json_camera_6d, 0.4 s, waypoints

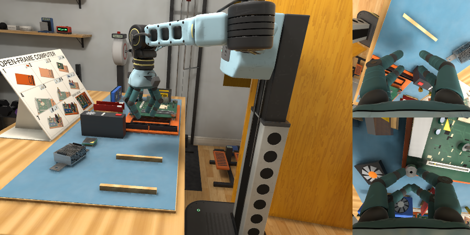R -199 -101 1217, -15 93 33, 16 35 -92, 16, tips 19 -16 130, 19 16 130, -19 5 127, -19 -5 126. L -103 -18 756, -6 93 35, -86 13 -49, 30, tips 19 23 131, 19 -23 131, -19 -23 131, -19 23 131. Base. Camera 396, 6 -93 -35
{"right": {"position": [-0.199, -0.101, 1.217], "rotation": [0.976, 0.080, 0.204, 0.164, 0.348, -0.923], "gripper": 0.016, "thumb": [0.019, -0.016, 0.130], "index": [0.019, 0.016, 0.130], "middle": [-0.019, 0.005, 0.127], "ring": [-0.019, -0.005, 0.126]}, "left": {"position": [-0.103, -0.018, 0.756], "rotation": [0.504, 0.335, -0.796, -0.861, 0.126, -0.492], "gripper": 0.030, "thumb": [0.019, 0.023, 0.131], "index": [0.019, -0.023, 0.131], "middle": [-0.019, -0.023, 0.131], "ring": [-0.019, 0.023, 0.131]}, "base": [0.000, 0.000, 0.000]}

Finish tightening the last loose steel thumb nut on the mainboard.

{"right": {"position": [-0.199, -0.104, 1.223], "rotation": [0.960, 0.220, -0.172, -0.238, 0.320, -0.917], "gripper": 0.001, "thumb": [0.019, 0.016, 0.111], "index": [0.019, -0.028, 0.096], "middle": [-0.019, -0.028, 0.099], "ring": [-0.019, 0.028, 0.099]}, "left": {"position": [-0.103, -0.018, 0.756], "rotation": [0.504, 0.338, -0.795, -0.861, 0.125, -0.493], "gripper": 0.031, "thumb": [0.018, 0.024, 0.131], "index": [0.019, -0.024, 0.131], "middle": [-0.019, -0.022, 0.130], "ring": [-0.019, 0.022, 0.130]}, "base": [0.000, 0.000, 0.001]}
